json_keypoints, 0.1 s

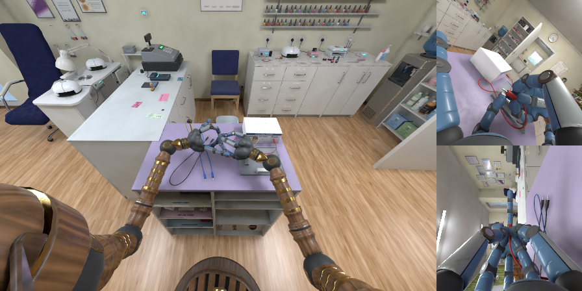R 714 99 129, 44 90 2, -63 32 -71, 5, tips 0 -10 180, 12 0 179, 0 15 179, -12 0 180. L 736 115 129, 50 -87 0, 0 1 100, 26, tips 0 22 163, 146 0 158, 0 -23 163, -146 0 158. Base. Camera 115 15 702, 68 12 -72, 17 -98 0
{"right": {"points": [661.2, -8.7, 126.9, 721.5, 95.2, 137.8, 705.8, 103.2, 119.9], "thumb": [0.0, -9.8, 179.5], "index": [12.1, 0.3, 178.7], "middle": [0.2, 14.9, 179.4], "ring": [-12.0, 0.0, 179.7]}, "left": {"points": [675.6, 219.1, 128.2, 735.6, 115.3, 151.3, 735.5, 115.0, 105.8], "thumb": [0.0, 22.4, 163.0], "index": [145.5, 0.0, 157.6], "middle": [0.1, -22.7, 162.8], "ring": [-145.7, -0.1, 157.6]}, "base": [0.0, 0.0, 0.000]}

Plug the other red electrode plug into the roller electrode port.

{"right": {"points": [661.2, -8.7, 126.8, 719.9, 96.0, 135.9, 707.4, 102.4, 121.7], "thumb": [0.0, -1.6, 175.1], "index": [1.4, 0.3, 172.8], "middle": [-0.3, 2.7, 173.1], "ring": [1.2, 0.2, 172.5]}, "left": {"points": [674.5, 221.3, 128.2, 734.5, 117.5, 151.4, 734.4, 117.3, 105.8], "thumb": [0.0, 22.5, 163.0], "index": [145.9, 0.0, 157.3], "middle": [0.1, -23.2, 162.8]}, "base": [-0.1, 0.0, 0.000]}
